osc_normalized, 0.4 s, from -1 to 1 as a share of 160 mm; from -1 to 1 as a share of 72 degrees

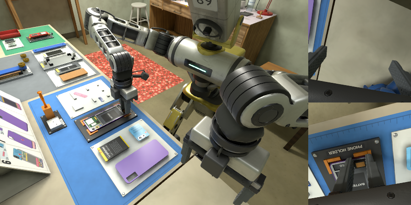R 348 -148 27, 0 0 -100, 12 99 0, 21. L 450 250 177, 0 0 -100, 0 100 0, 110. Base. Camera 661 275 523, -56 -49 -66, -68 73 4

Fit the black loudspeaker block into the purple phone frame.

[0.004, -0.002, -0.008, 0.000, 0.000, 0.000, 0.67, 0.000, 0.000, 0.000, 0.000, 0.000, 0.000, -1.00, 0.000, 0.000, 0.000]
